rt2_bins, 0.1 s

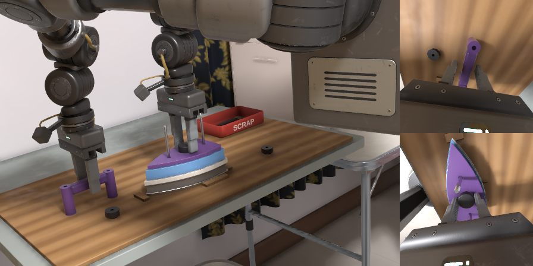R 481 22 871, 1 0 -100, 98 -19 1, 37. L 583 215 838, 0 0 -100, 98 -21 0, 42. Base. Camera -222 796 1237, 62 -72 -31, -78 -62 -10

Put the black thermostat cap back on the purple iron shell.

0 128 128 128 128 128 128 193 128 128 128 128 128 128 159 128 128 128
